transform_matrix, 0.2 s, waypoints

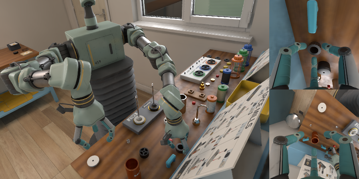R 595 -260 235, 0 0 -100, -27 96 0, 64, tips 0 -40 146, 34 20 147, -34 20 147. L 670 48 26, 12 12 -99, -69 -70 -17, 50, tips 0 33 147, 28 -17 147, -28 -16 147. Base. Camera 1023 -326 680, -73 39 -56, 54 84 -11
right matrix: -0.963 -0.271 0.004 0.595 -0.271 0.963 0.003 -0.260 -0.005 0.002 -1.000 0.235; gripper: 0.064; thumb: 0.000 -0.040 0.146; index: 0.034 0.020 0.147; middle: -0.034 0.020 0.147
left matrix: 0.715 -0.689 0.118 0.670 -0.699 -0.704 0.123 0.048 -0.002 -0.170 -0.985 0.026; gripper: 0.050; thumb: 0.000 0.033 0.147; index: 0.028 -0.017 0.147; middle: -0.028 -0.016 0.147
base: 0.000 0.000 0.000

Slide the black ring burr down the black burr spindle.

right matrix: -0.963 -0.271 0.004 0.595 -0.271 0.963 0.002 -0.259 -0.005 0.001 -1.000 0.236; index: 0.035 0.020 0.147; middle: -0.035 0.020 0.147
left matrix: 0.715 -0.689 0.120 0.671 -0.699 -0.704 0.124 0.048 -0.001 -0.172 -0.985 0.020; index: 0.029 -0.017 0.147; middle: -0.029 -0.016 0.147
